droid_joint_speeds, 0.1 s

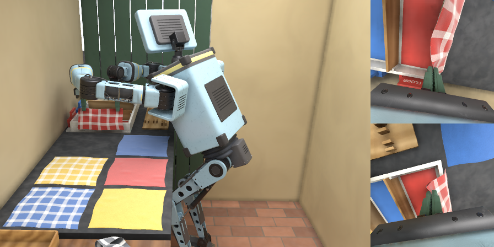R joints 119 -7 -81 81 88 -100 61, 440 115 928, -1 -2 -100, -45 89 -1, 2. L joints 128 32 -94 79 -84 91 -108, 601 203 929, 0 -1 -100, -44 90 -1, 2. Torso joints 361. Base. Camera -699 1609 1569, 40 -84 -36, -90 -44 3

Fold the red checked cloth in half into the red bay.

[-0.09, 0.16, -0.04, 0.14, -0.06, 0.04, -0.02, 0.98, -0.07, -0.18, -0.01, -0.17, -0.04, -0.06, 0.01, 0.98, 0.000, 0.000, 0.000, 0.00]
